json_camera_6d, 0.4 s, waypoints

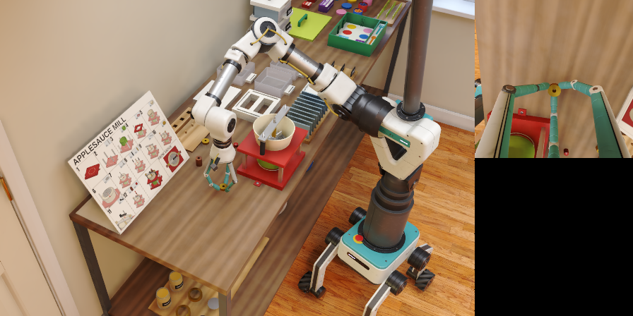R -48 99 1773, 0 73 69, -66 -51 55, 22, tips 0 -17 199, 15 9 199, -16 9 200. Base. Camera 2119, 0 -73 -69
{"arm": {"position": [-0.048, 0.099, 1.773], "rotation": [-0.750, 0.455, -0.480, -0.662, -0.513, 0.546], "gripper": 0.022, "thumb": [0.000, -0.017, 0.199], "index": [0.015, 0.009, 0.199], "middle": [-0.016, 0.009, 0.200]}, "base": [0.000, 0.000, 0.000]}

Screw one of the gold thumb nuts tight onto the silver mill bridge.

{"arm": {"position": [-0.014, 0.019, 1.710], "rotation": [-0.314, 0.652, -0.690, -0.949, -0.213, 0.231], "gripper": 0.008, "thumb": [0.000, -0.006, 0.196], "index": [0.001, 0.001, 0.195], "middle": [-0.001, 0.000, 0.195]}, "base": [0.000, 0.000, 0.000]}
